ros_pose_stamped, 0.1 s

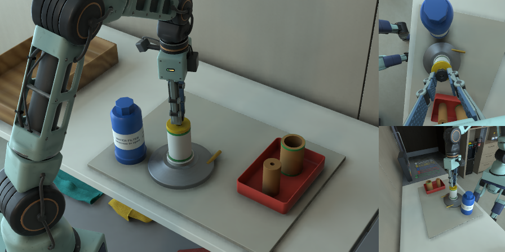R 462 -153 191, 0 1 -100, 100 9 0, 29. Base. Camera -664 -538 1116, 74 23 -63, 27 -96 -4
pose: {position: {x: 0.4621, y: -0.1528, z: 0.1909}, orientation: {x: -0.675, y: -0.737, z: -0.004, w: 0.003}}
gripper: {position: 0.0286}
base: {forward: 0.0000, left: 0.0000, turn_left: 0.000}

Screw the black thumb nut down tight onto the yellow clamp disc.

pose: {position: {x: 0.4625, y: -0.1527, z: 0.1909}, orientation: {x: -0.840, y: -0.543, z: 0.002, w: 0.007}}
gripper: {position: 0.0012}
base: {forward: -0.0001, left: 0.0001, turn_left: 0.000}
